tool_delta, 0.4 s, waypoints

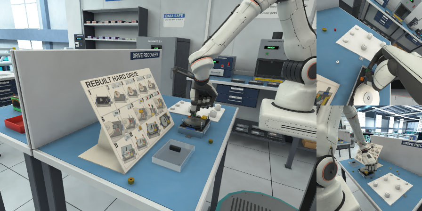R 197 325 885, -10 99 -2, 52 8 85, 0, tips 24 52 155, 26 79 157, 10 64 90, -14 61 80, -31 59 73. Base. Camera 369, 1 31 95, 100 -4 0

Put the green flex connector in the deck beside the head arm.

R499501505500500500500t501511495i502490495m500499501r499500500l501500500 B500501500
